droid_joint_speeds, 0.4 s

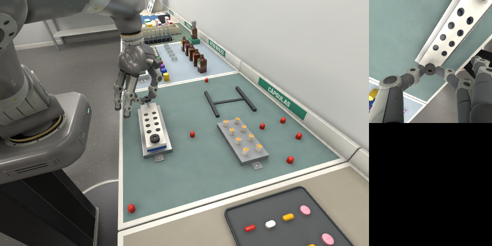R joints 66 59 108 139 -85 93 -163, 365 85 81, 0 0 -100, -87 -49 0, 20, tips 0 -24 175, 30 98 175, 0 20 177, -30 95 176. Torso joints 665. Base. Camera 361 -472 407, 18 74 -65, 96 -28 -6

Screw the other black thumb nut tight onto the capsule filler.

[-0.02, 0.01, -0.05, 0.03, -0.03, -0.04, 0.05, 0.96, 0.000, 0.000, 0.000, 0.000, 0.000, 0.000, 0.000, 0.000, 0.000, 0.000, 0.000, 0.000, 0.000, 0.000, 0.000, 0.000]
